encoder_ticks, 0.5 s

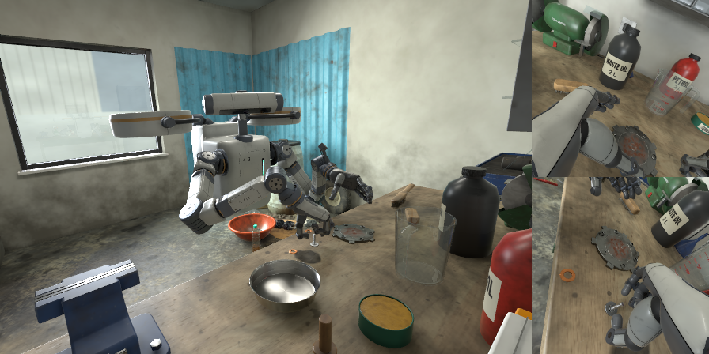R joints 60 35 -43 95 75 -80 -14, 492 -79 20, 2 3 -100, 51 86 4, 18, tips 17 24 106, 17 70 108, 7 44 74, -10 40 66, -21 39 59. L joints 18 26 -10 139 19 -79 87, 477 115 99, 54 -68 -50, -81 -58 -8, 96, tips 15 12 123, 21 -106 124, 4 -106 125, -13 -107 122, -28 -104 102. Torso joints 500. Camera 972 -635 393, -76 61 -24, 63 77 -4
2725,2447,1561,3131,2900,1136,1887,18,17,24,106,17,70,108,7,44,74,-10,40,66,-21,39,59,2258,2348,1939,3624,2262,1150,3037,96,15,12,123,21,-106,124,4,-106,125,-13,-107,122,-28,-104,102,500

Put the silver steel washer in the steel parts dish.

2706,2448,1557,3127,2890,1154,1875,19,17,23,106,17,70,108,7,43,74,-10,40,65,-21,39,59,2258,2348,1939,3624,2262,1151,3037,96,15,12,123,21,-106,124,4,-106,125,-13,-107,122,-28,-104,102,500
